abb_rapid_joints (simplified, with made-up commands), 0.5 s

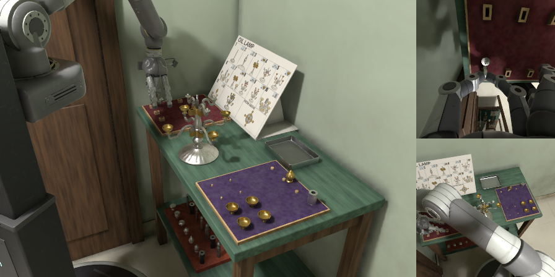R joints -3 66 5 76 -17 52 123, 665 71 59, -12 2 -99, -63 -78 7, 0, tips 0 -14 175, 30 114 166, 0 10 178, -30 113 166. Torso joints 916. Base. Camera -516 -772 712, 77 38 -51, 44 -90 -1
MoveAbsJ [-3.0,66.5,4.6,75.8,-17.5,52.3,123.2], v10, fine, tool0;
g_MoveTo 0.2;
Set_thumb [0.0,-13.6,175.4];
Set_index [30.3,113.7,165.8];
Set_middle [0.0,9.9,177.7];
Set_ring [-30.3,113.4,165.7];
Set_torso [915.7];
Set_base [0.0,0.0,0.0];

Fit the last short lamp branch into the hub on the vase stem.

MoveAbsJ [-3.0,65.0,4.5,76.6,-17.4,53.1,122.8], v30, fine, tool0;
g_MoveTo 0.0;
Set_thumb [0.0,-1.1,170.0];
Set_index [30.3,99.2,174.8];
Set_middle [0.0,-8.1,168.9];
Set_ring [-30.3,97.9,174.4];
Set_base [0.3,0.0,0.0];
